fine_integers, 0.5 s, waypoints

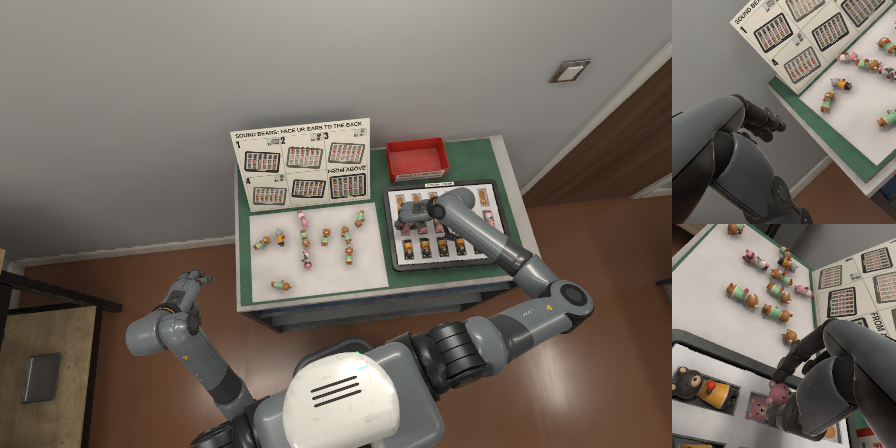R 429 -383 973, 0 0 -100, 55 83 0, 11, tips 16 27 124, 25 65 125, 6 45 63, -14 42 57. L 419 249 1111, 0 -1 -100, -89 45 0, 96, tips 17 13 122, 29 -106 123, 6 -107 125, -18 -107 121. Base. Camera 129 -19 2093, 33 -13 -93, -39 -92 -1
42913,-38346,97317,9084,30058,51,1096,1556,2748,12380,2513,6490,12479,560,4498,6342,-1351,4230,5660,41937,24897,111134,16503,-26678,74,9600,1694,1269,12195,2906,-10602,12347,560,-10693,12459,-1799,-10700,12100,0,0,0

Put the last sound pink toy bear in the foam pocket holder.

42694,-38558,95732,8777,30155,24,0,1781,3766,12105,2416,5466,12169,560,4449,6378,-1345,4282,5656,41929,24903,111134,16504,-26679,75,9600,1694,1266,12196,2906,-10599,12349,560,-10691,12459,-1799,-10701,12099,-3,-12,1
